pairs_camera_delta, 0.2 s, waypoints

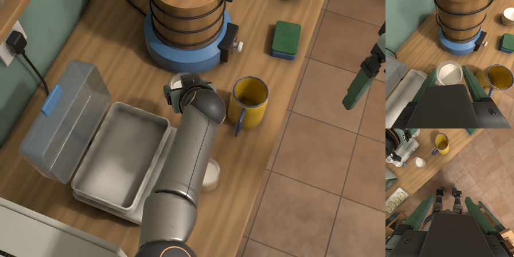R 271 -56 677, 0 41 91, 92 -36 17, 80. L -18 -87 957, -16 -25 95, 97 -20 11, 61. Camera 1001, 0 -41 -91

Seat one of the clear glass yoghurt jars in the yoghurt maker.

R: position x=+0 y=+0 z=+0 | L: position x=-19 y=+10 z=-20 rotation rx=+0.0 ry=-3.7 rz=-8.2 grip=-10
